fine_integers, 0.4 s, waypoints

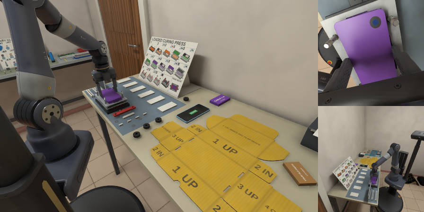R 367 -168 67, -5 -1 -100, 49 -87 -2, 73. Base. Camera -473 -384 445, 86 -5 -51, -10 -99 -7
36701,-16824,6667,-30352,-7896,796,7280,0,0,0

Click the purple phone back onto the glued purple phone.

36737,-16834,6279,-30357,-7904,795,6373,2,-18,4
